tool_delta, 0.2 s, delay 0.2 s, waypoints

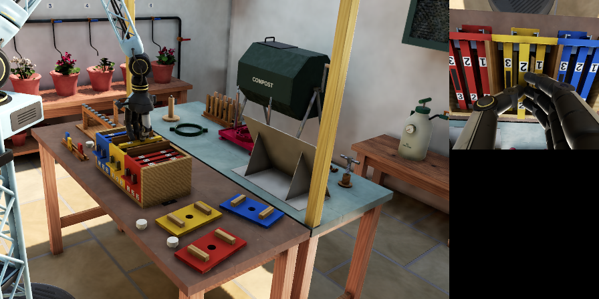R -284 640 1577, 0 100 0, -62 0 78, 0, tips 0 -11 175, 30 8 178, 0 8 178, -30 8 178. Base. Camera 832, 3 40 92, 100 -7 0

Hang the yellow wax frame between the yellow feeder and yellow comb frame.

R500500511500499500500t500532480i500482491m500482492r500481491 B500500500
